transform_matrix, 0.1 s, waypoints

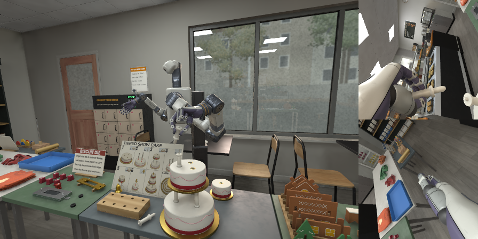R 579 -304 431, 64 72 -28, 54 -67 -51, 30, tips 55 104 74, 27 143 97, 4 153 102, -17 145 98, -40 123 85. L 56 725 415, 37 63 -68, -91 9 -41, 12, tips 15 -33 124, 23 -59 125, 6 -61 125, -10 -43 56, -22 -42 51. Base. Camera 56 1472 588, -1 -99 -16, -100 2 -4
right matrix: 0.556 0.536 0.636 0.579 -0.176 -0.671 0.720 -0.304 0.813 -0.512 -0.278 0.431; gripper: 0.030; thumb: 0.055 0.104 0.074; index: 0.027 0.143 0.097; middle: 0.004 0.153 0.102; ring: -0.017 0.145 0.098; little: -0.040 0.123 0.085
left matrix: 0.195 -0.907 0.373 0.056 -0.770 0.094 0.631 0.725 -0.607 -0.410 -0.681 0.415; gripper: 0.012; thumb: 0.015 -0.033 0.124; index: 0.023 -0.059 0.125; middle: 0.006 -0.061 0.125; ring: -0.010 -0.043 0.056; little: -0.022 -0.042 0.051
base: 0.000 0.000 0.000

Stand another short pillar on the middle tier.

right matrix: 0.547 0.547 0.634 0.578 -0.172 -0.668 0.724 -0.303 0.819 -0.505 -0.271 0.430; gripper: 0.029; index: 0.026 0.143 0.097; middle: 0.005 0.153 0.102; little: -0.040 0.122 0.085
left matrix: 0.016 -0.885 0.466 0.016 -0.628 0.354 0.693 0.726 -0.778 -0.304 -0.550 0.395; gripper: 0.000; thumb: 0.016 -0.045 0.120; index: 0.022 -0.050 0.122; middle: 0.006 -0.055 0.123; ring: -0.010 -0.042 0.056; little: -0.021 -0.040 0.052
